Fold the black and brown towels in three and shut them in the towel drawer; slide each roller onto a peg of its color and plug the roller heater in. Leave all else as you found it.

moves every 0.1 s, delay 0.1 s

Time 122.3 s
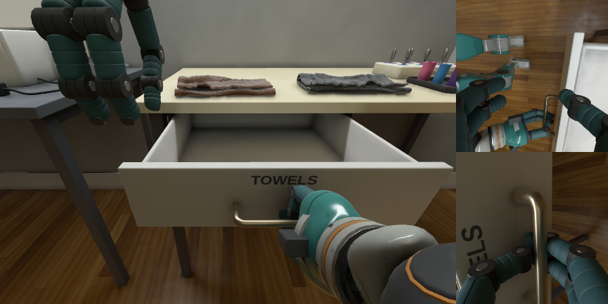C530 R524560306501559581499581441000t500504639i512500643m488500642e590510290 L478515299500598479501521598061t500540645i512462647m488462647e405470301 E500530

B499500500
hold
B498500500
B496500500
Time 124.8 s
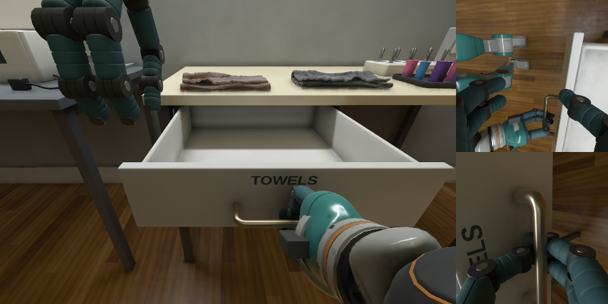C530 R524560306500558581500581442000t500504639i512500643m488500642e590510290 L478515299500598479501521598061t500540645i512462647m488462647e405470301 E500530

B495500500
B494500500
B493500500
B492500500
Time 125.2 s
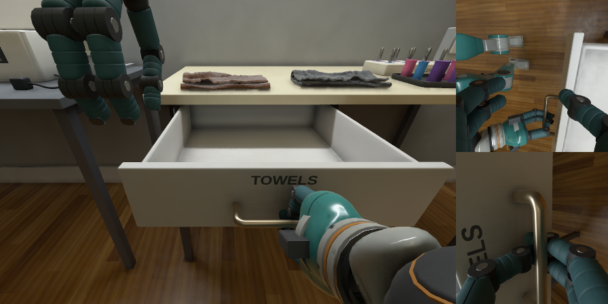C530 R524560306500558581500581442000t500504639i512500643m488500642e590510289 L478515299500598479501521598061t500540645i512462647m488462647e405470301 E500530

B491500500
B491500500
B490500500
B490500500
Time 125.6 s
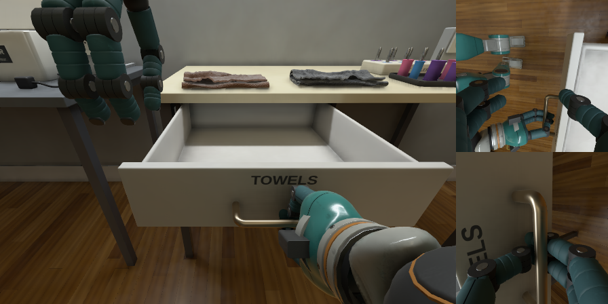C530 R524560306500558581500581442000t500504639i512500643m488500642e590510289 L478515299500598479501521598061t500540645i512462647m488462647e405470301 E500530

B490500500
B490500500
B490500500
B491500500
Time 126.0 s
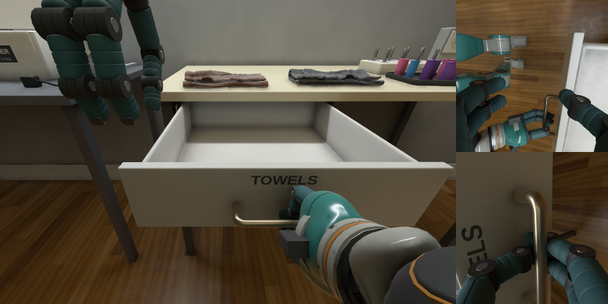C530 R524560306500558581500581442000t500504639i512500643m488500642e590510289 L478515299500598479501521598061t500540645i512462647m488462647e405470301 E500530

B492500500
B492500500
B493500500
B495500500
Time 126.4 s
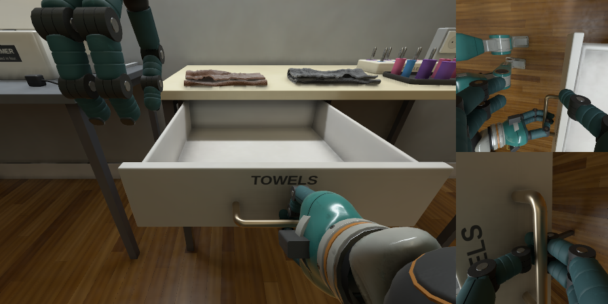C530 R524560306500558581500581442000t500504639i512500643m488500642e590510289 L478515299500598479501521598061t500540645i512462647m488462647e405470301 E500530

B497500500
B498500500
hold
B498500500
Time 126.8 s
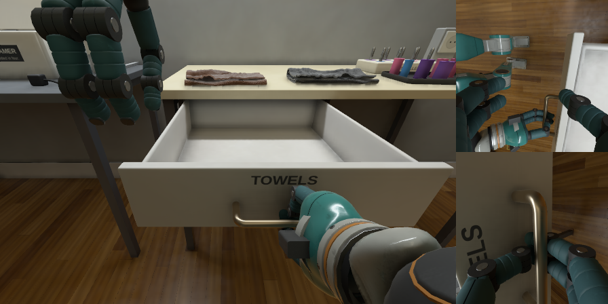C530 R524560306500558581500581442000t500504639i512500643m488500642e590510290 L478515299500598479501521598061t500540645i512462647m488462647e405470301 E500530

B497500500
hold
hold
hold
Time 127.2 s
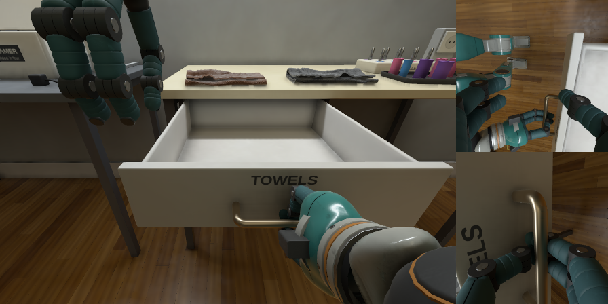C530 R524560306500558581500581442000t500504639i512500643m488500642e590510290 L478515299500598480501520598061t500540645i512462647m488462647e405470301 E500530

hold
hold
R500500499500500500500
hold
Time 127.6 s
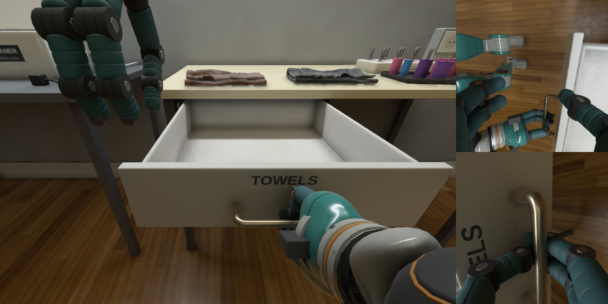C530 R524560306500558581500581442000t500504639i512500643m488500642e590510290 L478515299500598479501521598061t500540645i512462647m488462647e405470301 E500530

R500499496i500476484
R500499495499500500500m500477485
R500499493
R500499491498500500500
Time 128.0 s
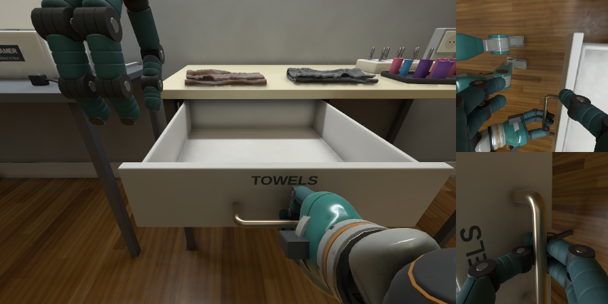C530 R524560306500558581500581442000t500504639i512499642m488499642e590511290 L478515299500598479501521598061t500540645i512462647m488462647e405470301 E500530

R500500499500500500500
R500499500499500500500t500526478
hold
Ri500478486
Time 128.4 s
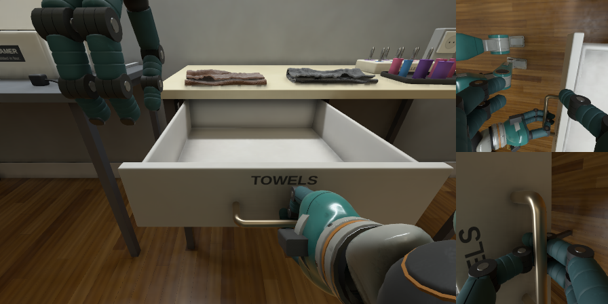C530 R524561307501559581499581441000t500505638i512498641m488497641e590510290 L478515299500598479501521598061t500540645i512462647m488462647e405470301 E500530

R500498498500499500500
Rm500479487
Rt500524480i500480487m500480487
R500497498499500500500t500512492i500490495m500490495
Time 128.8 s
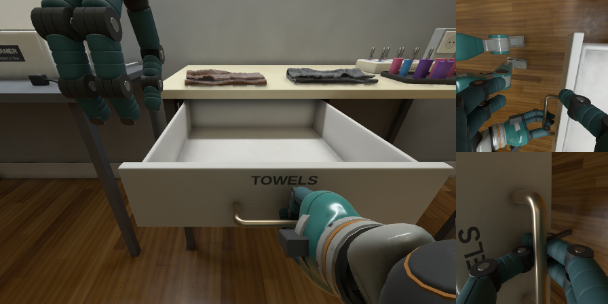C530 R524561306500559581500581441000t500506638i512497641m488497641e590510290 L478515299500598479501521598061t500540645i512462647m488462647e405470301 E500530

Rt500499500i500500501m500499500
R500498498t500497500i500501500m500501500
Rt500497499i500502499m500502499
hold
Rm500502500
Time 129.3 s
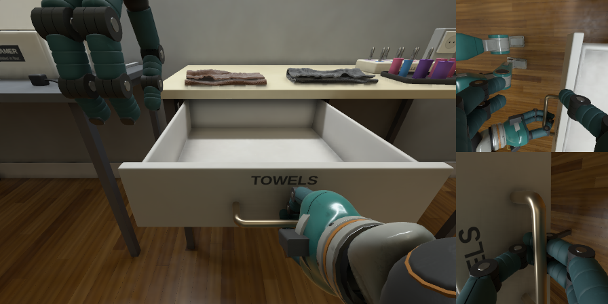C530 R524560306500560580500580440000t500505638i512499641m488499641e590510290 L478515299500598479501521598061t500540645i512462647m488462647e405470301 E500530

R499498498t500497500i500504501m500503501
Rm500504502
Rt500497500i500506502m500505502
Rt500496501i500506503m500506503
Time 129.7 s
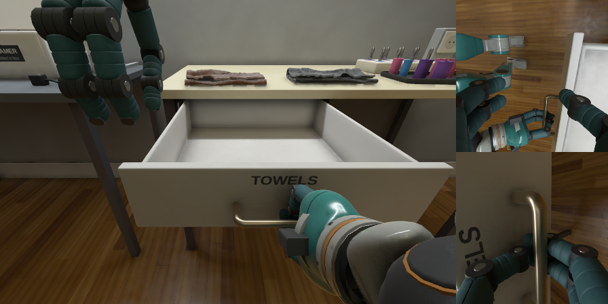C530 R524560306500560580500580440000t500504637i512500641m488500641e590510290 L478515299500598479501521598061t500540645i512462647m488462647e405470301 E500530

Rt500485505i500515505m500516505
R500500497t500484506i500517506m500518506
R500500496t500476507i500524507m500528507
R500501497t500481506i500514504m500514504
R500502499t500485503i500510501m500509501
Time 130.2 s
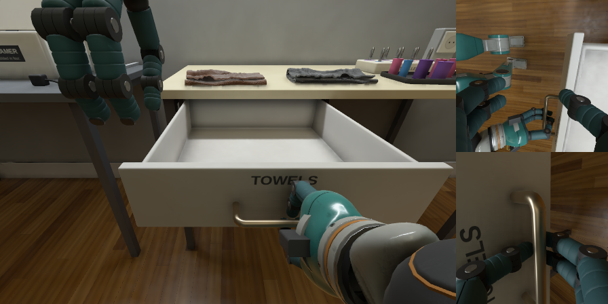C530 R524560306500560580500580440016t500486642i512518647m488520647e590511290 L478515299500598480501520598061t500540645i512462647m488462647e405470301 E500530

R500502499
Rt500493502i500503500
R500500500t500493502m500500499
R500500500
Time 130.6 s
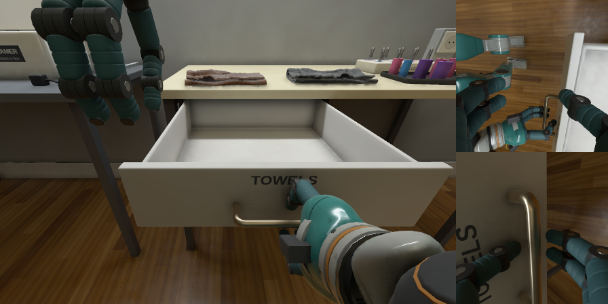C530 R524561305500560580500580440028t500479644i512524647m488524647e590511289 L478515299500598480501520598061t500540645i512462647m488462647e405470301 E500530

R500500500t500494503
R500499500t500494502i500499499
R500499499t500494503
hold
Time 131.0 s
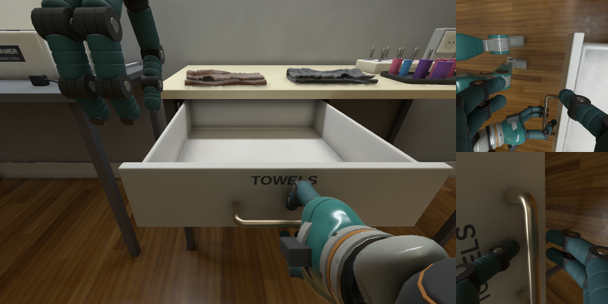C530 R524561304500560580500580440030t500477645i512524647m488523646e590512289 L478515299500598480501520598061t500540645i512462647m488462647e405470301 E500530

hold
R500500501
hold
hold
R500497499497500500500t500496500
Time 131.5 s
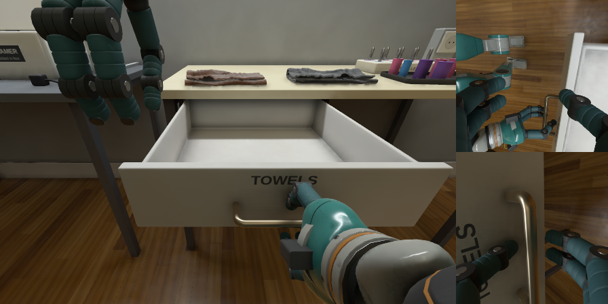C530 R524561304500560580500580440031t500475646i512523647m488523646e590512289 L478515299500598480501520598061t500540645i512462647m488462647e405470301 E500530

R500494496492500500500
R500490492488500500500
R500486490485500500500t500501499i500501500m500501500 Li500501500m500501500
R500483494483500500500t500502499 L500500502501500500500t500494500i500504499m500505499
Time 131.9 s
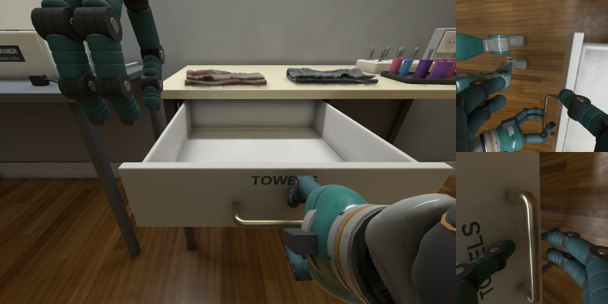C530 R524557300500572569500569428034t500472646i512523647m488524647e592508290 L478515299500598480501520598061t500540645i512462647m488462647e405470301 E500530

R500481498483500500500t500501499i500502500m500502500 L499500505502500500500t500497501i500502500m500502500
R499479501483500500500 L499500506502500500500t500490499i500508499m500508499
R499478503483500499500t500499500i500503500m500502500 L499500506502500500500t500500501i500501500m500501500
R500478503483500499500m500502500 L500500507503500500500t500501500m500499500
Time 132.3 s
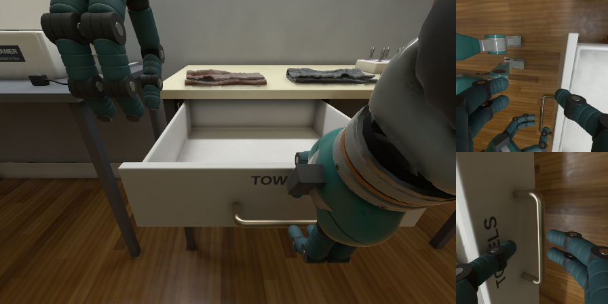C530 R523549300500586551500551414035t500473645i512525647m488525647e594502293 L478515301500598482501518598049t500533645i512467646m488467646e405470301 E500530

R500478503483500500500t500498500i500503500m500502500 L500500507503500500500t500502500i500499500m500499500
R499477506484500500500m500502500 L499500509503500500500
R499477509485500500500t500498500m500502500 L498500512504499500500t500497500i500503500m500503500
R499474516486501500500 L497500517506499500500t500489498i500508499m500508499
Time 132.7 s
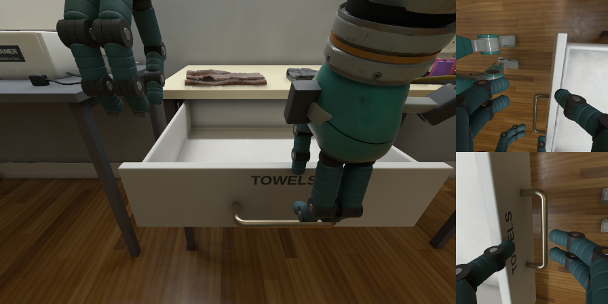C530 R523538302500596527500527404040t500471645i512528647m488528647e597490297 L477515306500599487500513599051t500534645i512467646m488467646e405469301 E500530

R498471522488501500500t500499500i500501500 L497500523508500500500t500497500i500503500m500503500
R497472526490500500500t500499500 L496500527509500500500t500492498i500506499m500506499
R497475529491500500500 L496500529508500500500t500481494i500516496m500516496
R498482533 L497500531507500500500t500502501i500500501m500500501
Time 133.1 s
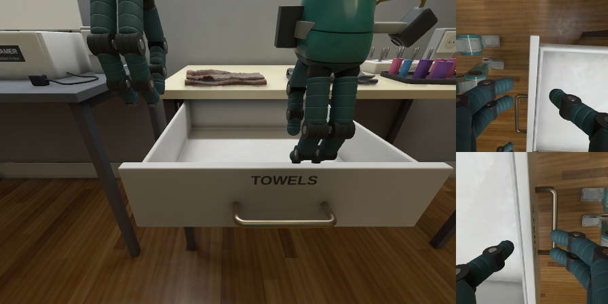C530 R522526313500599511500511401041t500470646i512529647m488529647e595481300 L475515317500600499500501600031t500523643i512475645m488475645e404468301 E500530

R498488536500500500500 L498500532505500500500
R499492537502500500500 L498500533505500500500
R499492538503500500500 L498500534505500500500t500505501
R498493538503500500500 L498501533504500500500
